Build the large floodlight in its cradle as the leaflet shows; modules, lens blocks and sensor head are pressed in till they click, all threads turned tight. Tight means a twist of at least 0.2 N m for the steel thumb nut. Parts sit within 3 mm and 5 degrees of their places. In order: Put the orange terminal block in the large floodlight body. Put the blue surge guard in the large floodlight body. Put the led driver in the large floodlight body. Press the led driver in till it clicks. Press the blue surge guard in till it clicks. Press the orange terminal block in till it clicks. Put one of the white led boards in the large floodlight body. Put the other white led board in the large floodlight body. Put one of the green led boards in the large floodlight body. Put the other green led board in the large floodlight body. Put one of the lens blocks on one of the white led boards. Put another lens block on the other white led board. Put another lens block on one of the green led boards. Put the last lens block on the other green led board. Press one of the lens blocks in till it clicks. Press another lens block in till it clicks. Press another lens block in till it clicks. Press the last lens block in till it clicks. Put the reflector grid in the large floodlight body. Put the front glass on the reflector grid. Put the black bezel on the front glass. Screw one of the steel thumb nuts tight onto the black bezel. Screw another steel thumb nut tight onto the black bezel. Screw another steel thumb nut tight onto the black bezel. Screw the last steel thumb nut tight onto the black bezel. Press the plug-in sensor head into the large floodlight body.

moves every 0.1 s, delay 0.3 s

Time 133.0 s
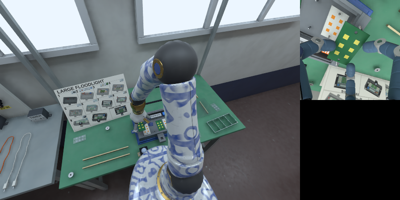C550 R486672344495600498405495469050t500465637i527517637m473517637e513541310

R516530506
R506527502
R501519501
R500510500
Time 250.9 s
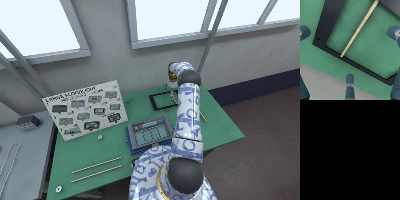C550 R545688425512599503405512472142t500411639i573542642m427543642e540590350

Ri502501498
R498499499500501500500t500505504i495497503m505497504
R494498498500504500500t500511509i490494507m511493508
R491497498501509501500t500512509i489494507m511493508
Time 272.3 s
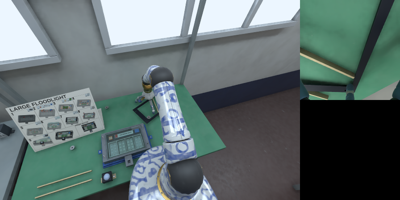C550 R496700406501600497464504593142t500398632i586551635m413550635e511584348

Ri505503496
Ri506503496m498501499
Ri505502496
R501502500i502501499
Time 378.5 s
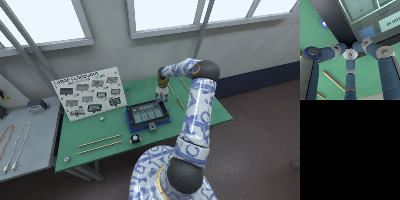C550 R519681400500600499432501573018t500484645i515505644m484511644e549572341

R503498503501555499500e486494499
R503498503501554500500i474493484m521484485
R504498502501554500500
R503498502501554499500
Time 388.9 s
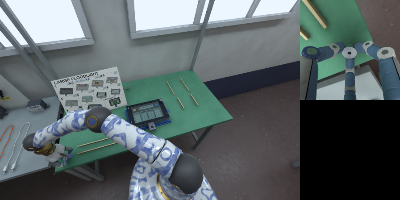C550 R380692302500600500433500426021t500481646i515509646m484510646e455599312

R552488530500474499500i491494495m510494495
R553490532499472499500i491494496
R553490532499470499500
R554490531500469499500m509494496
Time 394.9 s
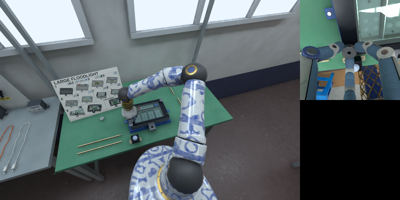C550 R469678355500600500592500461022t500480646i515508646m483509646e541578346

R500505499i494495496m506496497
R500504499t500508497i492494496m507496497
R500499500t500509496i491494495m507495497
Rm507495497
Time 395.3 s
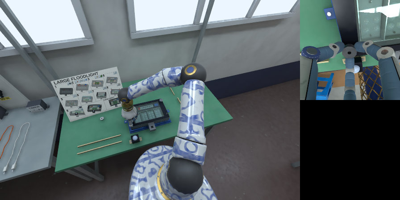C550 R469679354500600500592500462022t500480646i516509646m484509646e541579346

hold
hold
R500500499
hold
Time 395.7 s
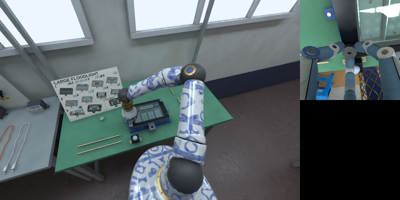C550 R469679355500600500592500461021t500481646i516508646m484509646e540579346

R500500499500504500500
R500500499500524500500
R501500499500546500500
R501499500500555500500e493488495
R500499500500558500500
R500500500500558500500
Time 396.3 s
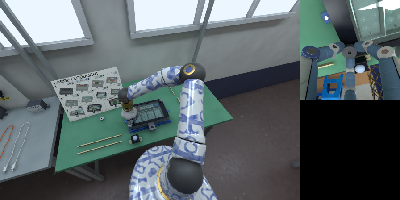C550 R469679354500600500580500440021t500481646i516508646m484509646e540578346

R500499500501558500500e489486492
R501499501500558500500
R501499501500558500500
R501499501500558499500m508493496
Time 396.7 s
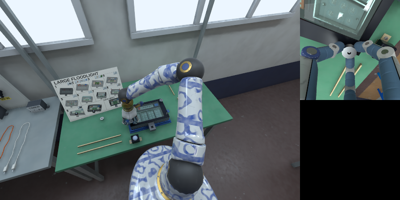C550 R469680354499600500506500400021t500480646i516508646m484509646e536571343

R501499500500558500500e486486491
R501499501500557500500
R501499501500558500500
R501499500500558500500
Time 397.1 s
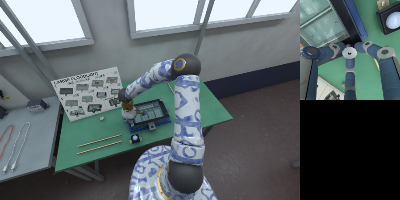C550 R469680354500600500427500432021t500481646i515509646m484510646e530565339

R501498500500557500500e485489489
R501498501500558500500
R501498501500558500500
R501498500500558500500
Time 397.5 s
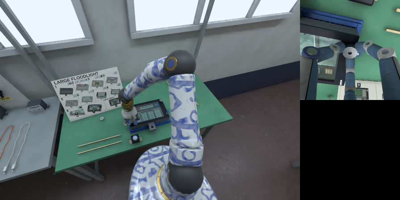C550 R469680354499600500401499512021t500482646i516509646m484510646e523559334

R501498500500558500500i489494495m507492496e485492489
R500498500500558500500
R500498500500558500500
R500498500500557500500
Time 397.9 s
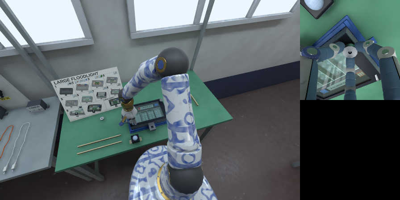C550 R469680354500600500445500584021t500481646i517508646m485510646e516555329

R500498501500557501500
R500498500500557501500
R500498500500558500500e487496490
R500498500500558500500
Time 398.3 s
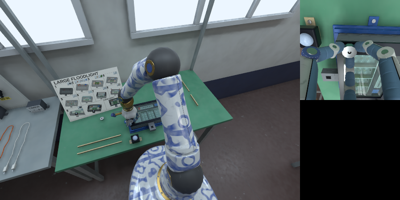C550 R469680354500600500530500595021t500481646i516508646m484509646e509552325

R500498500500557500500
R499498501500557500500
R499498501501558501500
R499497501501557501500i492494496m510494495
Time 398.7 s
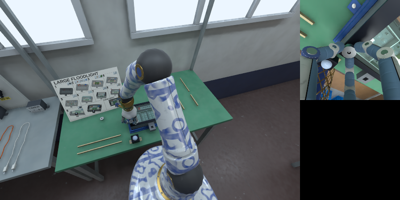C550 R469680354500600499592500538021t500480646i515508646m483509647e502551320

R499497501500557500500
R499498501500557500500e474502481
R499498501500553500500e467504476
R499497501501533500500
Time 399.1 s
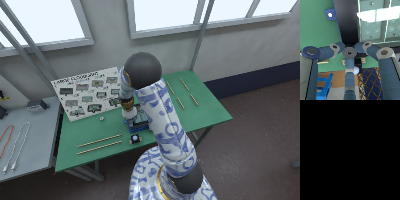C550 R469680354500600500589500454021t500482646i515509646m483510647e495551316

R499497501501512500500t500507497i490492494m509491494
R500498501
R500498501500499500500
hold
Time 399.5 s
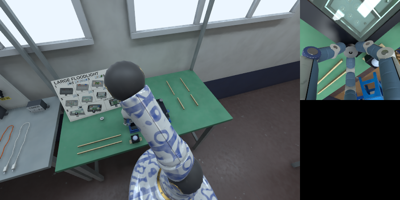C550 R469680354500600500545500410022t500483645i516510647m484511647e485552308

R500500500500500500500i488492493m509494495
hold
hold
hold
R500500500500500500500t500505498i488493494m510495496
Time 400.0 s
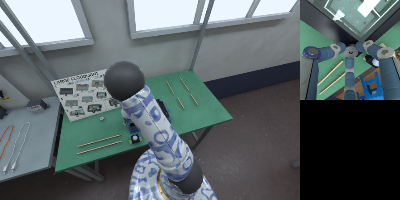C550 R469680354500600500543500410021t500483645i517510647m483509646e484552308

hold
hold
hold
R500500500500501500500m509496496
R500499500500516500500t500502499i494497497m504498498e486504490
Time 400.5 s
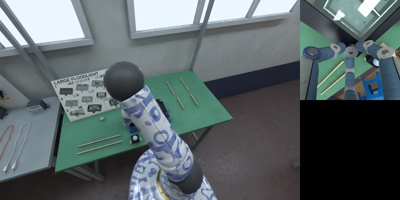C550 R469680354500600500542500409021t500483645i517510647m484510646e484552308

R501499500499534500500t500499500i499500500m500499500e462515474
R500498501500516500500i501501500m499500500e455522468
R499497501501476500500t500499500i502501500m499501500e477512482
R500499501501450499500t500498500i501501499m498501500
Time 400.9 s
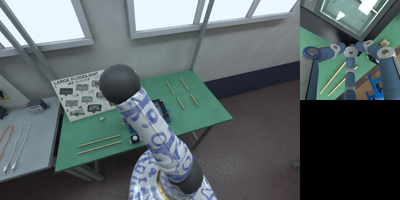C550 R469680354500600500525500403022t500482645i517510647m484510646e482553306

R502500501500443499500t500496500i502500499m497502500
R501500500500442499500t500497500m497502500
R500500500500442499500i502501500
R500500500500442499500
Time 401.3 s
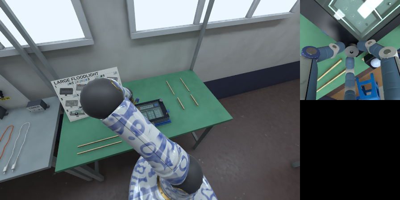C550 R469680354500600500559500419027t500480646i519512647m481511647e472557299

R501500500500443500500t500499500i501501500
R501500499500443500500t500498501
R500499500500443500500t500498501
R500500500500443499500t500498501
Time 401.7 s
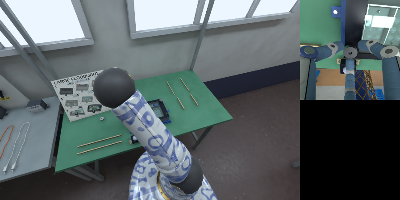C550 R469680354500600500600500494032t500478646i521512647m479512647e479554304

R501500500500443499500
R501500500500443500500
R500500500500443500500
R500500500500442500500
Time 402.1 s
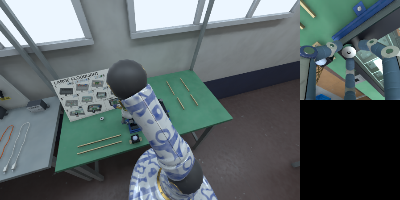C550 R469680354500600500569500573034t500476647i522513647m479513647e486552309

R500500500500442499500
R501500500500443499500
R501500500500443499500
R500500500500443500500
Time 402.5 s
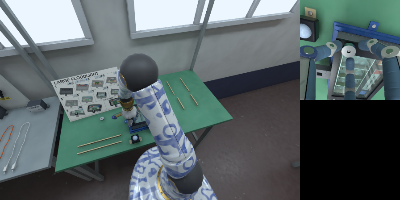C550 R469680354500600500488500599034t500476647i522513647m479513647e493551314

R500500499499443500500
R501500499500443499500
R500500500500443499500
R500500500500443500500
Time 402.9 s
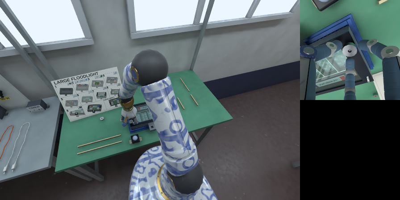C550 R469680354500600500417499555034t500476647i522513647m479513647e499551318

R500500500500443500500
R501500499500443499500
R500500499500443499500
R500501500500443500500
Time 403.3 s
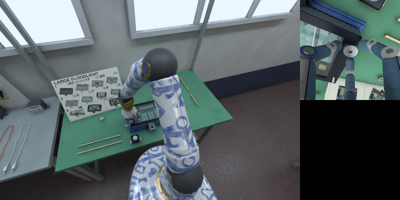C550 R469680354499600500404500471034t500476647i522513647m479513647e506552323

R501501500500442500500
R500500500500442500500
R500500500500443500500
R501500500500458499500
